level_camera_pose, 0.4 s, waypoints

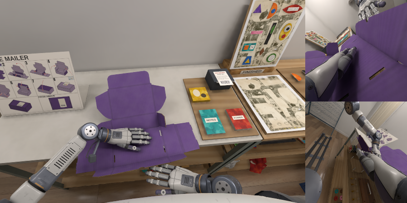R 69 655 88, -26 96 7, -93 -27 27, 28, tips 55 104 74, 27 141 100, 4 153 102, -18 146 96, -38 117 92. L -106 692 264, 28 96 4, -96 28 -9, 30, tips 56 -104 74, 26 -144 96, 4 -155 100, -18 -145 98, -40 -123 85. Base. Head -6 52. Camera 1502, 0 79 62, 100 0 0
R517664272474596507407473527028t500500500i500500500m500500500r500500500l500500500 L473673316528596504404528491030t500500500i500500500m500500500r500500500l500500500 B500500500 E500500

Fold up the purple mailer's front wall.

R515660284483599504405483527029t501501500i500502497r500499501l497507489 L472676316522598502403522490016i501506506m501516515r501508508l500501500
